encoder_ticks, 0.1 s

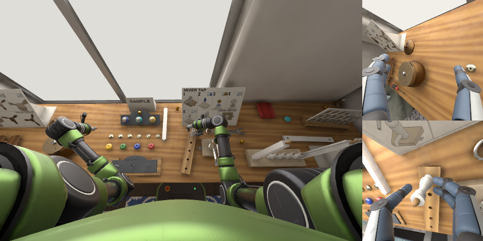R joints -1 -2 98 55 -81 101, 507 -82 81, 6 28 -96, -20 -94 -29, 42, tips 0 -30 145, 12 29 146, -12 29 147. L joints 48 4 115 18 -100 33, 482 590 225, 46 63 -63, 7 -73 -68, 126, tips 0 75 145, 12 -74 147, -12 -74 147. Torso joints 701. Base. Head 0 60. Camera 150 1 910, 47 0 -88, 0 -100 0
2032,2020,3168,2679,1126,3196,42,0,-30,145,12,29,146,-12,29,147,2589,2090,3354,2254,908,2427,126,0,75,145,12,-74,147,-12,-74,147,701,0,0,2048,2049,2731

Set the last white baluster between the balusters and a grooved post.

2030,2022,3124,2683,1152,3157,41,0,-30,145,12,28,146,-12,29,147,2589,2090,3355,2254,908,2427,126,0,75,145,12,-74,147,-12,-74,147,701,0,0,2048,2049,2731
